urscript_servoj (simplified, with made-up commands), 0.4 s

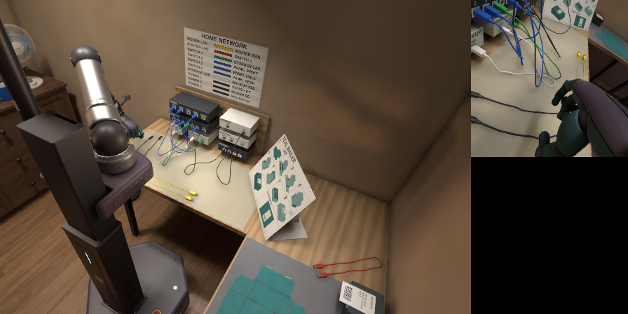R joints -55 64 -7 79 -22 65 162, 432 292 105, 16 -1 -99, -7 -100 0, 30, tips 16 16 109, 16 79 111, 6 44 74, -10 40 66, -21 39 60. Torso joints 782. Base. Camera -411 -650 997, 71 29 -64, 45 -89 9
servoj([-0.9667, 1.1240, -0.1241, 1.3827, -0.3913, 1.1404, 2.8355])
rq_move(175)
set_thumb([0.016, 0.016, 0.109])
set_index([0.016, 0.079, 0.111])
set_middle([0.006, 0.044, 0.074])
set_ring([-0.010, 0.040, 0.066])
set_little([-0.021, 0.039, 0.060])
set_torso([0.782])
set_base([0.000, 0.000, 0.0000])

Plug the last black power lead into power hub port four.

servoj([-1.1417, 1.2179, -0.3753, 1.4126, -0.3607, 0.9377, 2.9102])
rq_move(208)
set_thumb([0.017, 0.022, 0.106])
set_index([0.017, 0.072, 0.107])
set_ring([-0.010, 0.041, 0.065])
set_little([-0.021, 0.039, 0.059])
set_torso([0.783])
